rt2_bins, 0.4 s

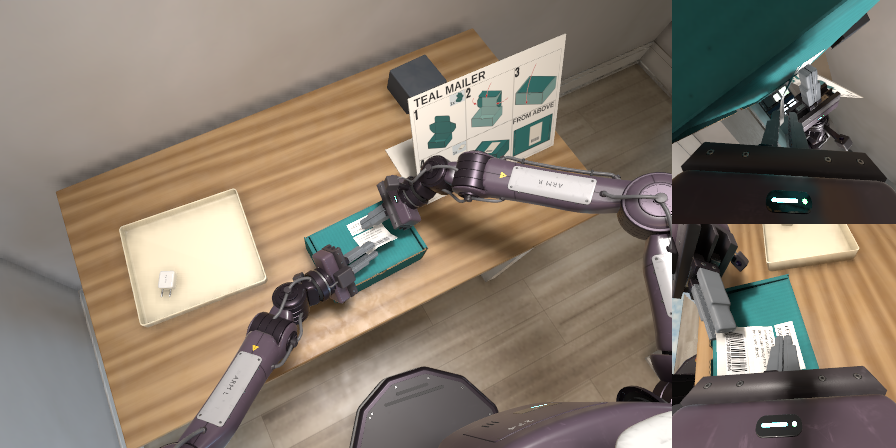R 580 82 101, -1 71 -70, 100 2 0, 0. L 506 102 131, 35 -92 -20, 75 15 64, 12. Base. Camera 240 262 1025, 36 -11 -93, -29 -96 0

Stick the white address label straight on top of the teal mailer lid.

0 128 128 128 128 128 128 243 127 132 129 128 128 128 227 128 128 128
